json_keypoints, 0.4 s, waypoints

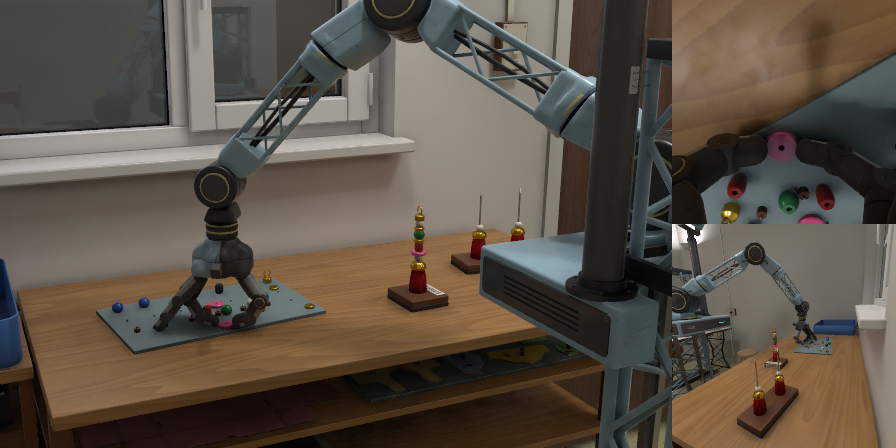R 622 504 12, 0 1 -100, 46 89 1, 24, tips 0 -27 157, 30 118 162, 0 21 159, -30 119 162. Base. Camera -875 940 629, 88 -39 -26, -41 -91 0
{"arm": {"points": [622.9, 503.1, 132.0, 612.1, 484.7, 11.9, 632.6, 523.8, 12.2], "thumb": [0.0, -26.8, 157.4], "index": [30.3, 118.3, 162.2], "middle": [0.0, 20.6, 158.8], "ring": [-30.3, 118.7, 161.8]}, "base": [0.0, 0.0, 0.000]}

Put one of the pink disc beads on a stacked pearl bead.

{"arm": {"points": [622.8, 502.8, 133.8, 616.0, 492.0, 13.7, 628.4, 515.8, 13.9], "thumb": [0.0, -23.2, 156.7], "index": [30.3, 107.4, 169.4], "middle": [0.0, 15.3, 157.8], "ring": [-30.3, 107.8, 168.9]}}
